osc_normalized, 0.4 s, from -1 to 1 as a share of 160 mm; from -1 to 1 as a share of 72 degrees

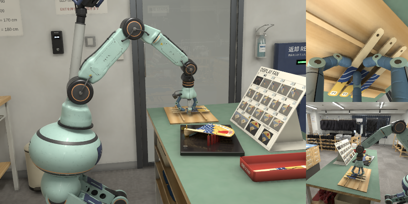R 505 125 16, 1 18 -98, 4 98 18, 27, tips 0 -21 133, 19 11 132, -19 11 132. Base. Camera 115 -1495 452, 12 97 -22, 99 -13 -3

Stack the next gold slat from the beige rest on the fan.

[0.000, 0.000, 0.000, 0.000, 0.000, 0.000, 0.70, 0.000, -0.006, -0.007, -0.013, -0.005, -0.008, 0.005, -0.006, -0.008, 0.000, 0.000, 0.000]
